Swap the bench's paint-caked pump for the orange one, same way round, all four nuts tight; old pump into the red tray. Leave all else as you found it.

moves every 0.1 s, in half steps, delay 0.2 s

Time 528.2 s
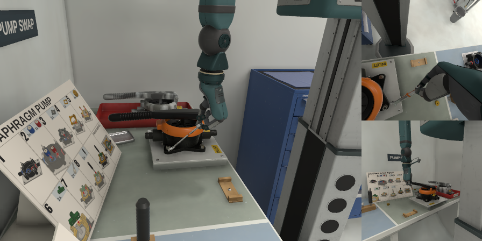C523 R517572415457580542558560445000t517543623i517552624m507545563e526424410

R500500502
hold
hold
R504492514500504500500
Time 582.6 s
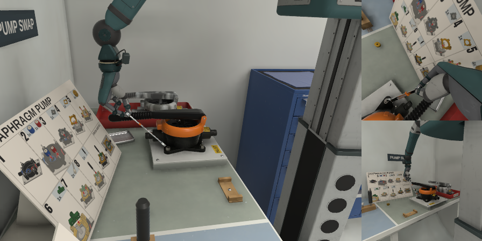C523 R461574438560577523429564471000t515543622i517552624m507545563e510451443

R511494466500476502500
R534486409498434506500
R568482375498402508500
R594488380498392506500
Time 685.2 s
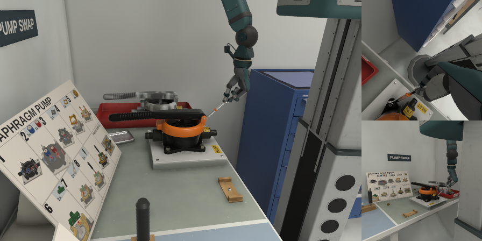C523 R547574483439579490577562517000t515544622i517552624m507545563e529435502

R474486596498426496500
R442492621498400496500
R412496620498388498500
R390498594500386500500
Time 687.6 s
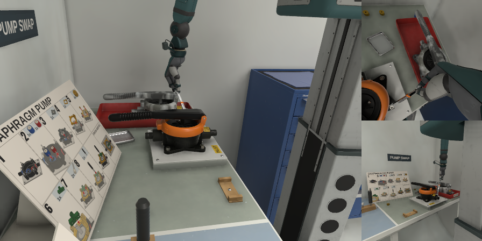C523 R502573504531582452454557568000t514544622i517552624m507545563e526431495

R632510506494610500500
R630508478494616498500
R621508450494618498500
R609508428494618500500
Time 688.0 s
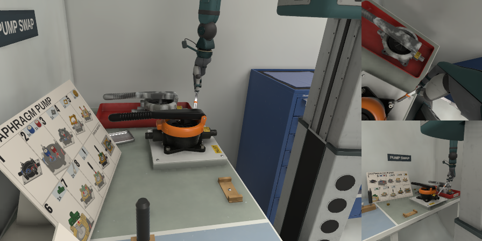C523 R524574508489581443509558581000t514544622i517552624m507545563e536427506

R590506408496616500500
R568506395496612502500
R544506389496606502500
R523500428496568500500
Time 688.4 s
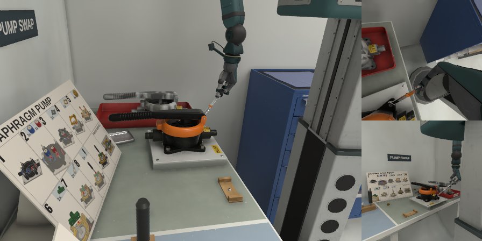C523 R543575494449579468565561546000t514544622i517552624m507545563e539429510

R510496476
R512488506
R516480514500494500500
R499480552500462498500
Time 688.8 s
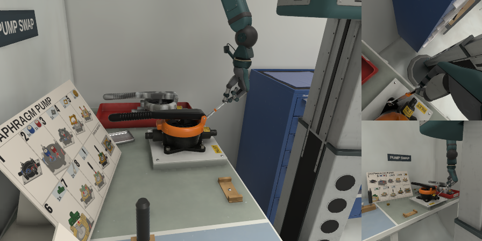C523 R547575482440579489577561517000t515544622i517552624m507545563e529435501

R474486598498424496500
R444492625498400496500
R416496619498390498500
R390498594500386500500
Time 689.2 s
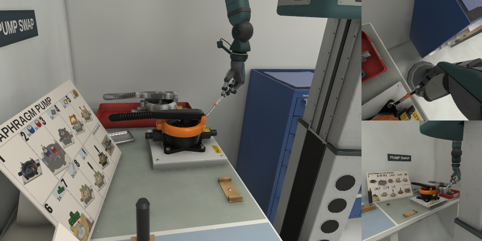C523 R546572492446580474571560536000t515544622i517552624m507545563e540427510

R369496564502386500500
R359500538500386500500
R356500509500386500500
R360500480500386502500t504523489i506471482
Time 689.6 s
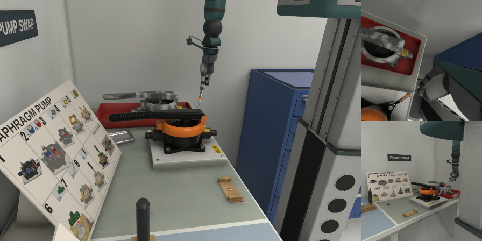C523 R527571511482580442524560576000t515544622i517552624m507545563e541424510

R369500446502386502500
R407502444500414502500
R457500467500458502500
R494500494
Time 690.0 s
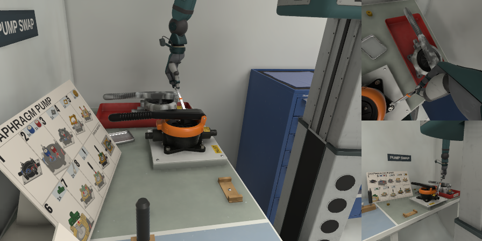C523 R497571507535580451455560565000t515544622i517552624m507545563e528431498

hold
hold
hold
R510504490500500502500
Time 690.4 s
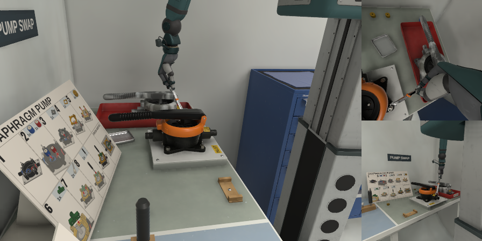C523 R495571505539580454448560561000t514544622i517552624m507545563e525432494

R522508484
R524512484500500502500
R516514490
R518508496502508502500
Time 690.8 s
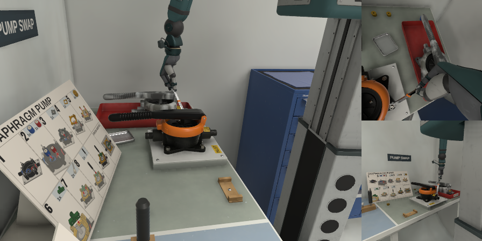C523 R497572503538581454448559561000t514544622i517552624m507545563e525432494

R528500508502522504500
R558496525502550506500
R593498534500578506500
R621502528498600504500
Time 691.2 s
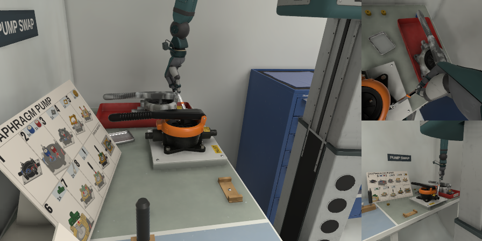C523 R502573503531582452454557568000t514544622i517552624m507545563e526431495

R630508510494610502500
R630508482494616500500
R619508454494616500500
R607506430494616500500
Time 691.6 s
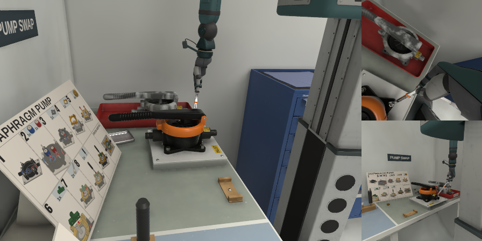C523 R524574507490582443508558581000t514544622i517552624m507545563e536427506

R588506410494616500500
R568506399496612502500
R544504395496604502500
R523500430496568500500
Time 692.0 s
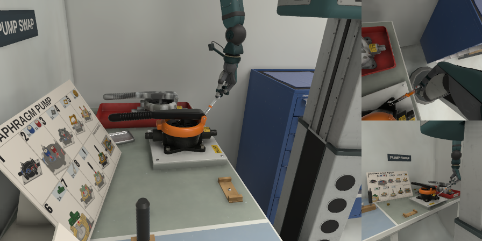C523 R543575493449579467564561547000t515544622i517552624m507545563e539429510

R512498474498526500500
R512488504
R516478516500494500500
R497478554498464496500
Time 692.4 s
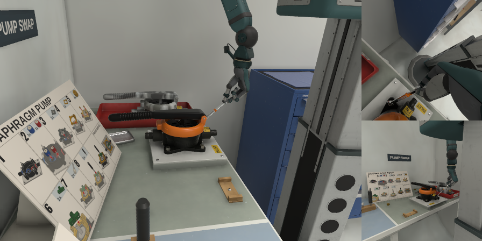C523 R547575482439579489577562518000t515544623i517552624m507545563e529435502

R472486599498426494500
R442492625498400496500
R416496619498390498500
R390498594500386500500
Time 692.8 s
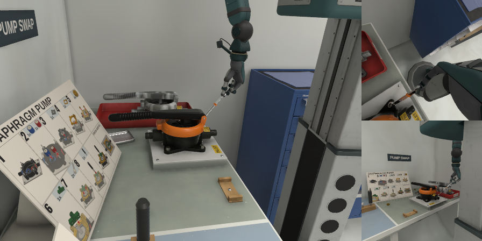C523 R545571495449580469567560543000t515544623i517552624m507545563e540427510

R367498562502384500500
R361498532502386500500
R356500509500386500500
R360502478500386500500
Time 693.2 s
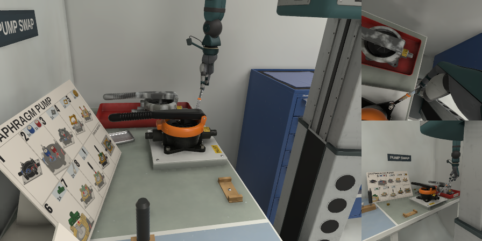C523 R523571512489580441515560578000t515544623i517552624m507545563e540424509

R367502448500386502500
R409500444502416502500
R457500469500458502500
Rt502523489i506470482
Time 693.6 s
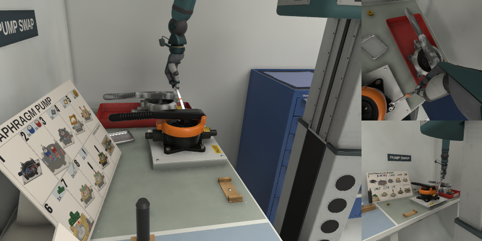C523 R497571506535580451454560565000t515544623i517552624m507545563e527431497

hold
hold
hold
R510504490500498502500
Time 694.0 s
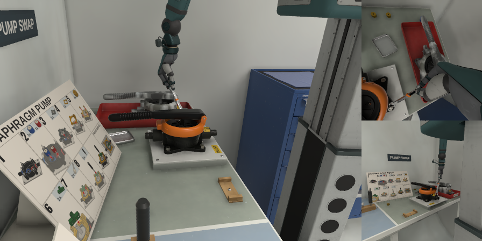C523 R495571505539580454448560561000t515544623i517552624m507545563e525432494

R520506482502494502500
R520512484500494502500
R518514490500498502500
R520510500500510502500
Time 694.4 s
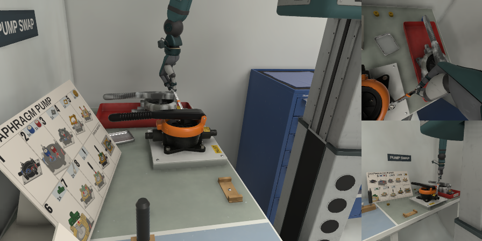C523 R497572502539581456446559560000t515544623i517552624m507545563e524432493

R528500510502524504500
R558496525502550506500
R591496532502576506500
R617502530498598504500
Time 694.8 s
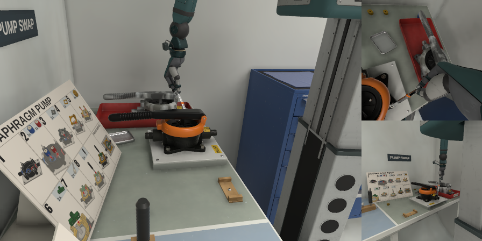C523 R502574503532582453452557566000t514544622i517552624m507545563e525431495

R630506510496610502500
R632508484494616500500
R621508456494616500500
R607508432494616500500
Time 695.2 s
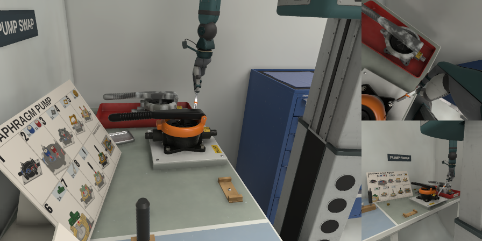C523 R524574507491582443505557582000t514544622i517552624m507545563e535427506

R588506412494616500500
R568506399494612502500
R544504395496602502500
R525502432496566502500
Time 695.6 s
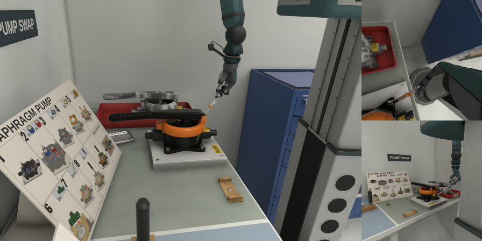C523 R543575493450579466563561549000t514544623i517552624m507545563e539429510

R512496476498524500500
R512488504
R514478514500494498500
R497478552500464496500
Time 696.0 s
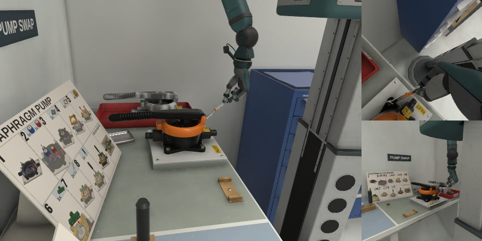C523 R547575483440579487576562521000t514544623i517552624m507545563e530436502

R470484599498426494500
R442492625498400496500
R414496618500390498500
R386498592500386498500
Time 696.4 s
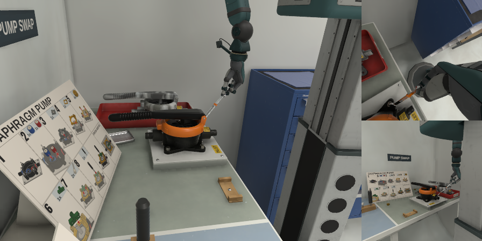C523 R546571492447580472569560539000t514544622i517552624m507545563e540427510

R369498564500386500500
R359498532502384500500
R358500506500386500500
R360502476500386500500
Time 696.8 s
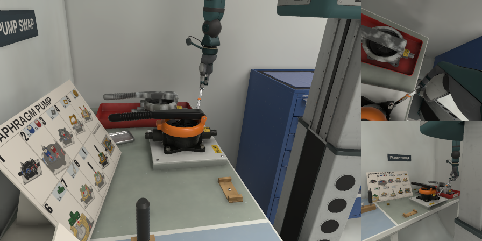C523 R523571512490580441513560579000t514544622i517552624m507545563e540424509

R369500444502386502500
R407500442502414502500
R459500469500460502500
hold
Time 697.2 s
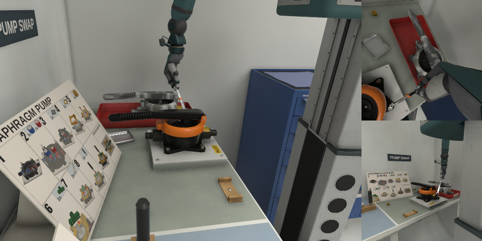C523 R497571506536580452452560564000t514544622i517552624m507545563e527431497

hold
hold
hold
R506506490500502500500
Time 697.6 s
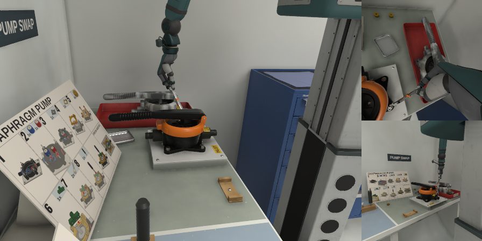C523 R495571504540580456446560559000t514544622i517552624m507545563e524432493

R518510486500504502500t504523489
R520516486
R516516490
R518508500500510502500
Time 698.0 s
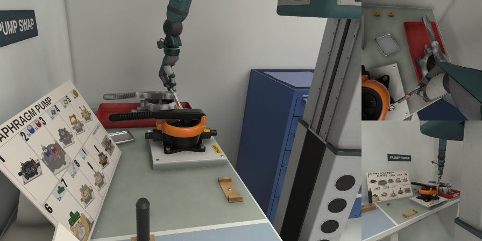C523 R497573502539581455447559560000t514544622i517552624m507545563e524432493

R528498510502522504500
R562496525502550506500
R597500534500578506500
R625504528498600504500
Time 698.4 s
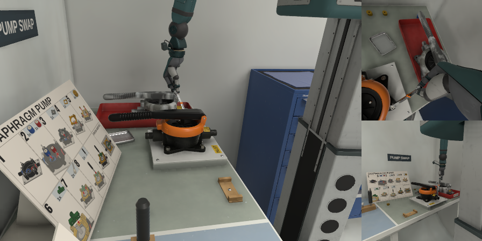C523 R501574503532582452452557567000t513544622i517552624m507545563e525431494

R634508510494610500500
R632510486492616498500
R623508458494616500500
R611506434494616500500
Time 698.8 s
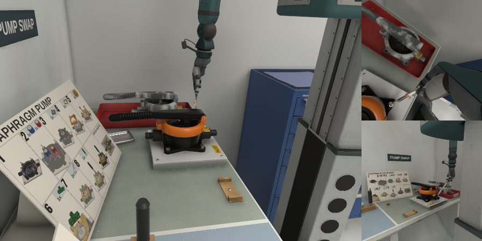C523 R523574507491581443506558581000t514544622i517552624m507545563e535427506

R590504410496616500500
R570504399496612502500
R548504393496606502500
R527502428496570500500
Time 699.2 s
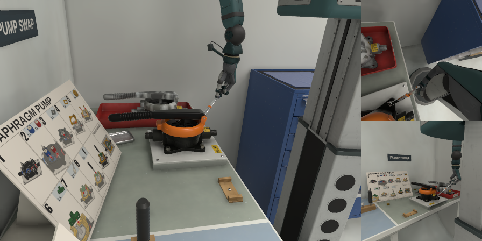C523 R543575494450580466563561549000t514544623i517552624m507545563e539429510

R514498476498524500500
R512488506
R514478518498494498500
R495478554498464496500
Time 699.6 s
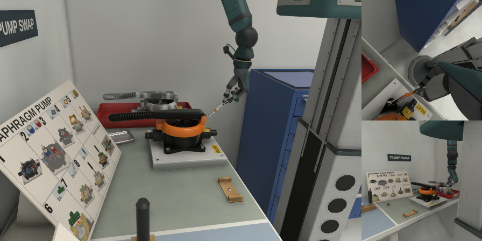C523 R547575483440579487576562520000t514544623i517552624m507545563e530436503

R470486599498426496500
R440494623498400498500
R410496618498390498500
R384498592500386500500
